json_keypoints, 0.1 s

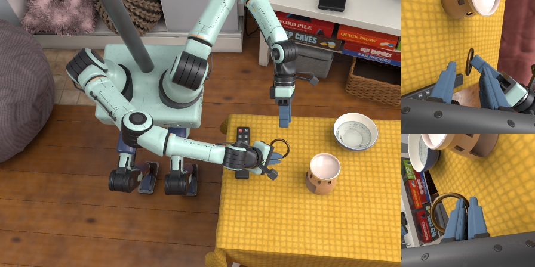R 138 466 567, -40 57 -72, 72 -29 -63, 8. L 45 487 648, 63 7 -78, 77 -18 61, 38. Camera 814 410 1893, -49 -13 -86, -11 99 -9
{"right": {"points": [185.5, 397.5, 653.8, 128.0, 470.0, 576.2, 148.0, 462.0, 558.7]}, "left": {"points": [-30.4, 478.8, 740.8, 67.1, 482.2, 665.2, 22.2, 492.8, 630.0]}}

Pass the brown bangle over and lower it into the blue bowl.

{"right": {"points": [173.0, 401.3, 659.2, 105.8, 474.1, 590.3, 121.6, 468.1, 572.8]}, "left": {"points": [-48.0, 473.2, 733.3, 55.3, 472.3, 665.7, 13.4, 479.9, 626.3]}}
